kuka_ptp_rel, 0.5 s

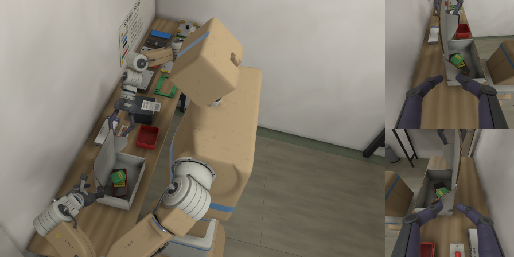R joints 51 46 -63 99 -58 10 132, 366 -124 169, 0 75 -67, 100 0 0, 24, tips 0 -21 146, 0 20 147. L joints 43 44 -47 97 -69 6 126, 367 141 169, 1 -74 -67, -100 0 -1, 24, tips 0 20 146, 0 -20 147. Torso joints 643. Base. Camera 18 675 1242, 4 -65 -76, -97 -21 13

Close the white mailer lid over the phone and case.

R: PTP_REL {A1 -1.32, A2 -4.96, A3 -0.93, A4 3.59, A5 2.91, A6 -8.40, A7 3.04}
R: GRIP(24.6)
L: PTP_REL {A1 -1.70, A2 -3.51, A3 -0.72, A4 4.16, A5 2.64, A6 -6.58, A7 3.00}
